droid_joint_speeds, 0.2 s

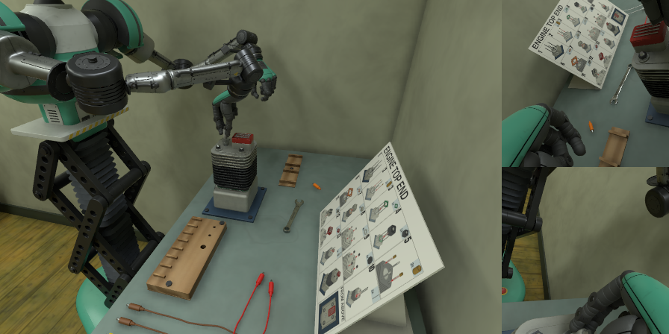R joints 77 4 -77 55 109 -94 -92, 445 67 256, 0 0 -100, -80 60 0, 7, tips 15 34 125, 24 54 126, 6 57 125, -10 40 66, -21 39 59. L joints 25 44 -3 101 65 -87 -25, 490 311 278, -1 2 -100, -77 64 2, 10, tips 18 -29 106, 18 -64 108, 7 -44 74, -10 -40 66, -21 -39 59. Torso joints 388. Base. Camera 747 -676 582, -25 83 -49, 96 28 -1

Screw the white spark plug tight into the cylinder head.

[0.00, 0.00, 0.00, 0.00, 0.00, 0.00, 0.01, 1.00, 0.003, 0.046, -0.013, -0.003, -0.006, -0.010, 0.000, -0.023, -0.012, 0.000, 0.000, -0.014, 0.001, 0.003, -0.012, -0.01, 0.00, 0.01, 0.00, 0.00, 0.00, 0.00, 0.90, 0.000, 0.000, 0.000, 0.000, 0.000, 0.000, 0.000, 0.000, 0.000, 0.000, 0.000, 0.000, 0.000, 0.000, 0.000, 0.000, 0.000, 0.000, 0.00]
